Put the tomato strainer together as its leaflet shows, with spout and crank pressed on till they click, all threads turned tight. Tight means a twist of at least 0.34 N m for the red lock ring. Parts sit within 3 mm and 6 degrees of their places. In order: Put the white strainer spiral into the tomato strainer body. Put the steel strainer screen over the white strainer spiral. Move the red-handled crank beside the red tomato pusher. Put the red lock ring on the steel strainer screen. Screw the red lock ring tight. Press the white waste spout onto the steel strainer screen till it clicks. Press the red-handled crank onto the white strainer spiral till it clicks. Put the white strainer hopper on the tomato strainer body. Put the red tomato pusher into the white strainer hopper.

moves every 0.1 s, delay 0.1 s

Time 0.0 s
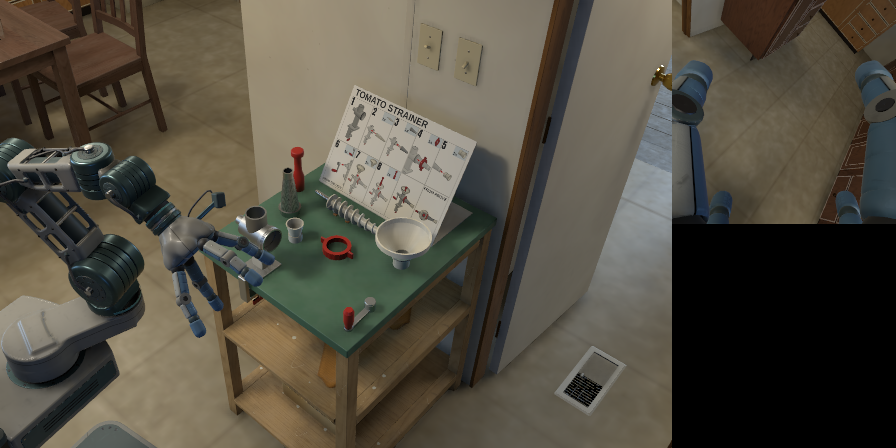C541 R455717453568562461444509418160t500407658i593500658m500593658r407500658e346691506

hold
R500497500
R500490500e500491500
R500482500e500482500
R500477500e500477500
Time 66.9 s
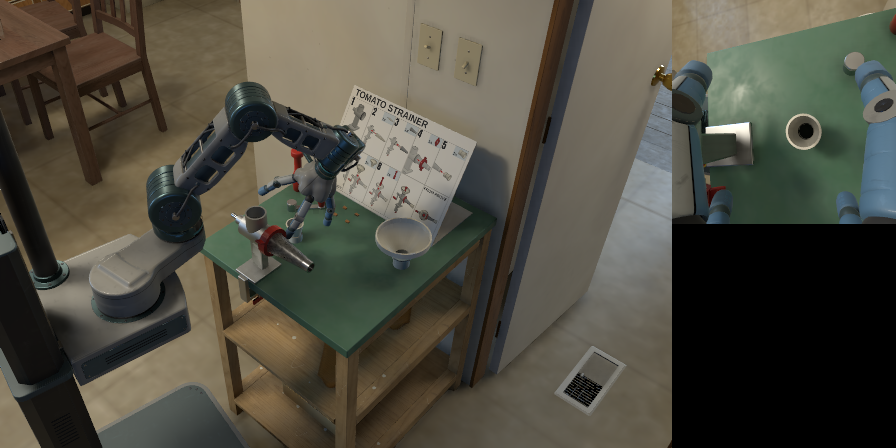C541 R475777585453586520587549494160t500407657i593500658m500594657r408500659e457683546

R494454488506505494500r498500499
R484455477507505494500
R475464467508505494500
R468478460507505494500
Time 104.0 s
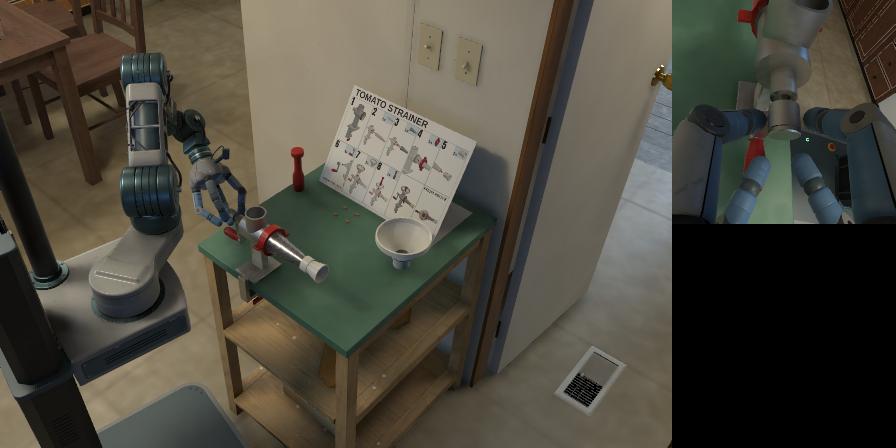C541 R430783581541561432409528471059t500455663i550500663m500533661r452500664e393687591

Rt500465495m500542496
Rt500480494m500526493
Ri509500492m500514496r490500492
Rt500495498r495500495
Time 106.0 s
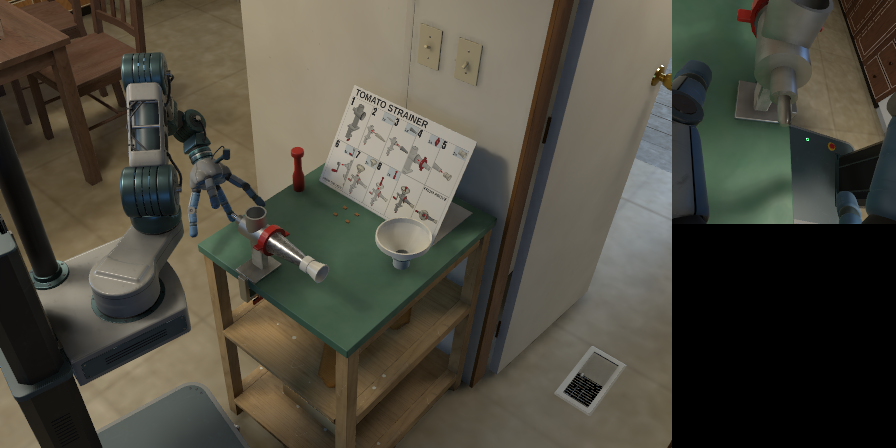C541 R430783581540561432408528471160t500406657i624500638m500593658r376500638e393687590

R488480523
R486477526
R486480523
R489486516
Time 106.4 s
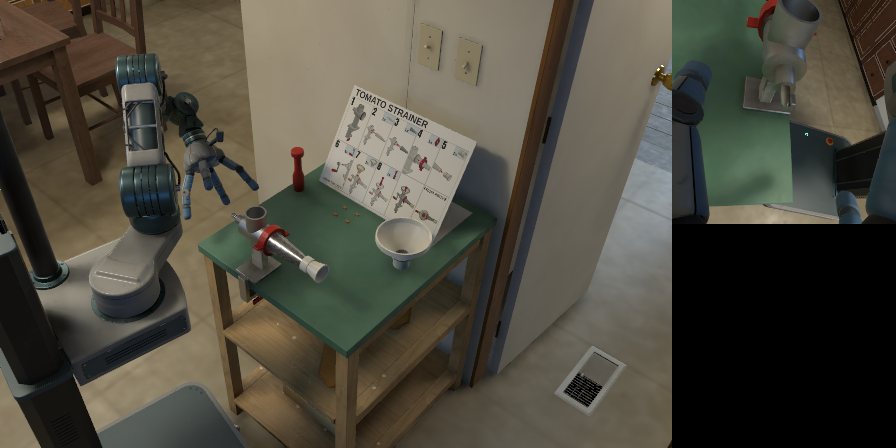C541 R425774590540562432408528471160t500406657i624500638m500593658r376500638e390688591

R494493508
hold
hold
hold
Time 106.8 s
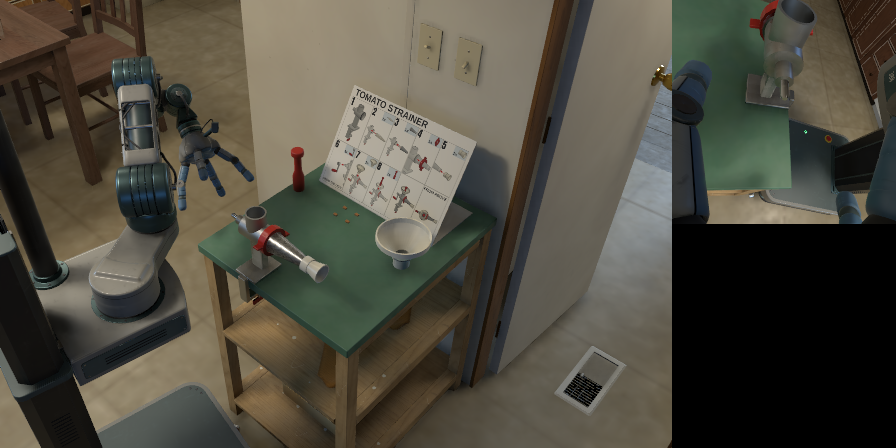C541 R423771593540561432408528471160t500406657i624500638m500593658r376500638e386691594

hold
hold
B498500500
B490500501
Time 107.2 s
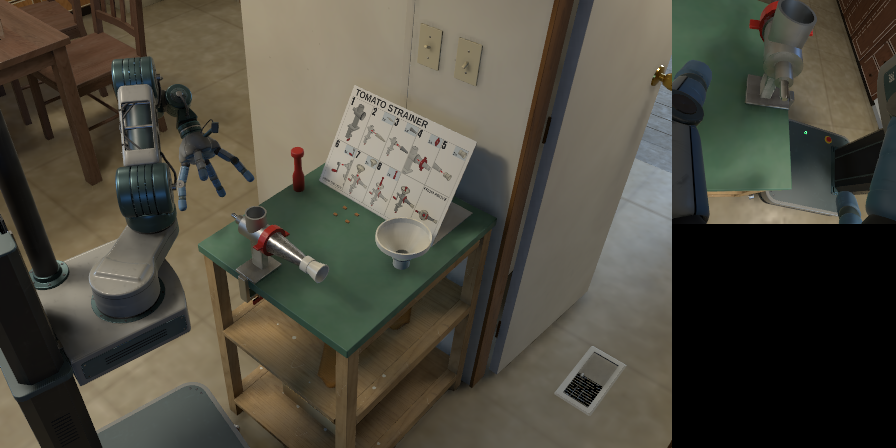C541 R423772593540561432408528471160t500406657i624500638m500593658r376500638e386692595

B478500500
B466500495
B456501490
B449501490
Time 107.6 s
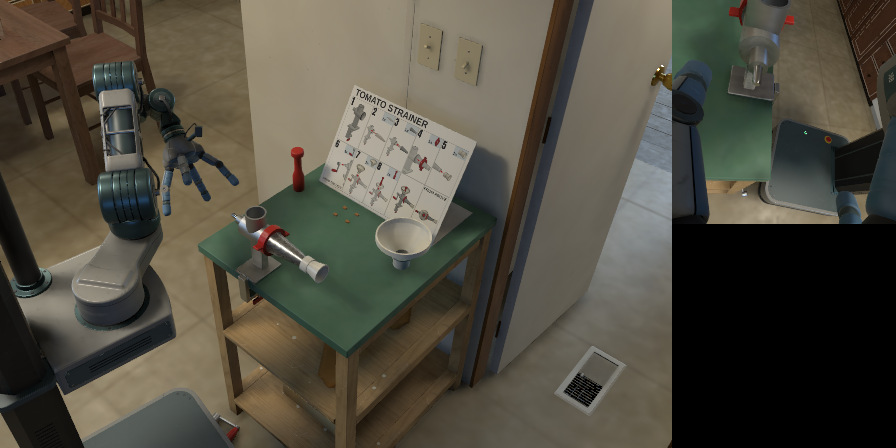C541 R412772587542561432409528469160t500406657i624500638m500593658r376500638e377692589

B443502492
B438502493
B436502495
B437502497
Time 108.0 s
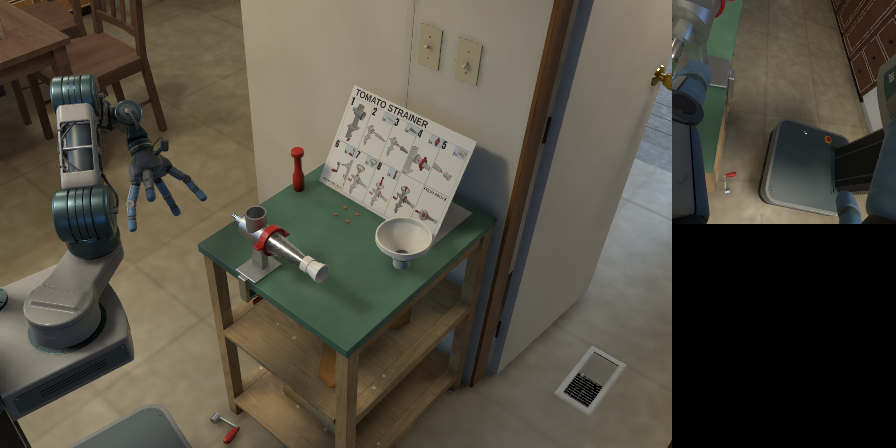C541 R392772571541561432409528470160t500406657i624500638m500593658r376500638e358692574

B439502498
B444502500
B451502501
B459502502
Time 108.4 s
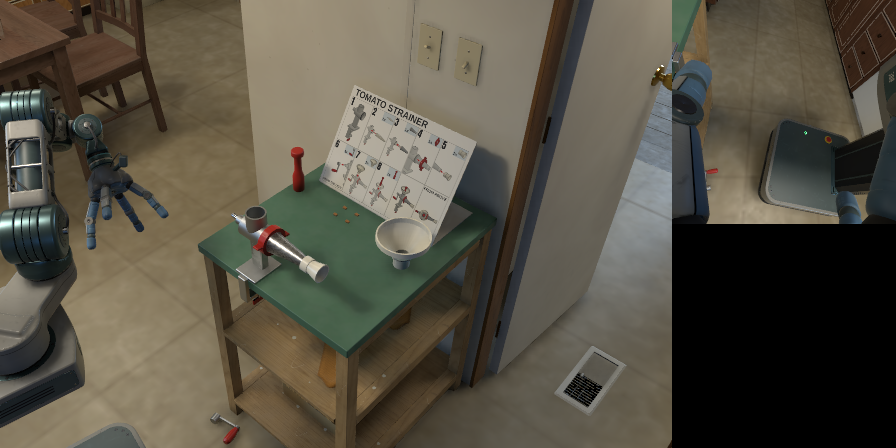C541 R372771555540561432409528471160t500406657i624500638m500593658r376500638e337692558

B469502503
B481501504
hold
hold
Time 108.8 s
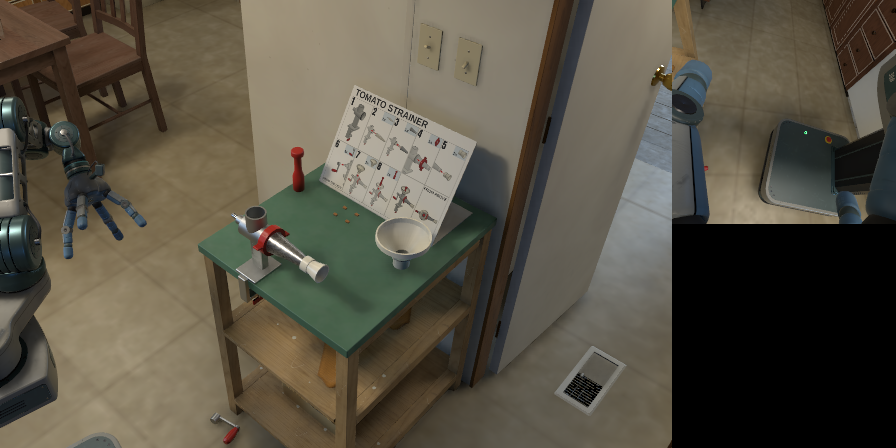C541 R362771548541561432409528471160t500406657i624500638m500593658r376500638e326692550

hold
hold
hold
hold
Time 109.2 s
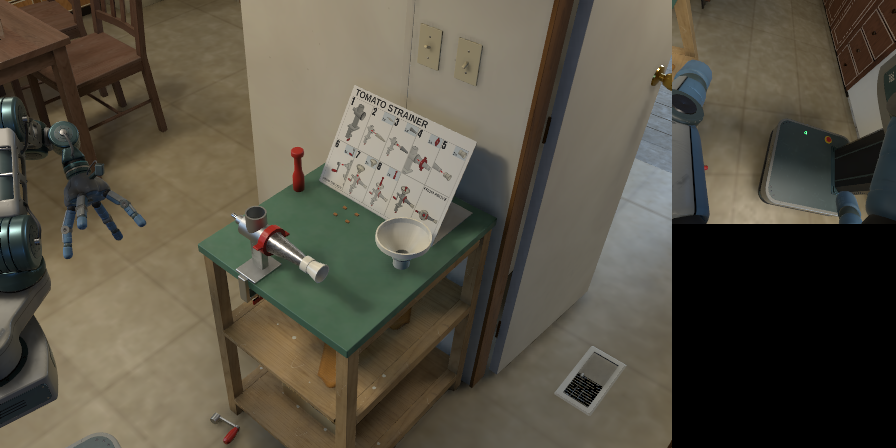C541 R362771549541561432409528471160t500406657i624500638m500593658r376500638e325692550

B500500500
Ri496500504r504500504
Ri486500511r514500511
Ri477500516r524500516
Ri478500514r526500516
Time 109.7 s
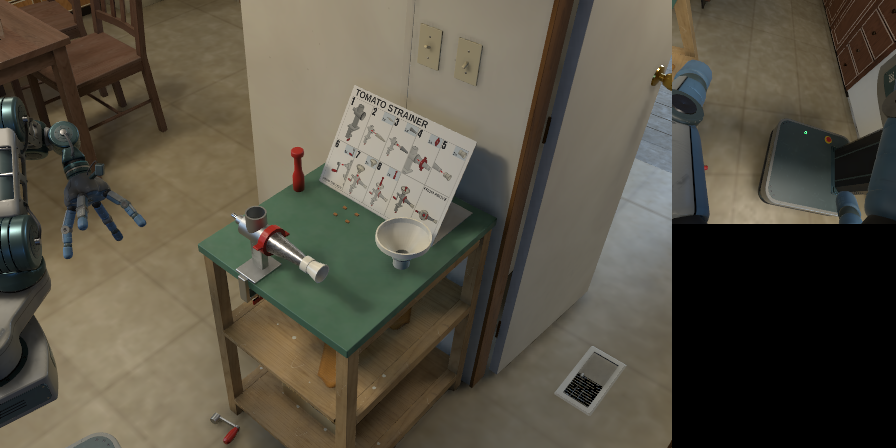C541 R362772549541561432409528471160t500406657i620500642m500593658r380500642e325692550

Ri481500510r519500510
hold
hold
hold
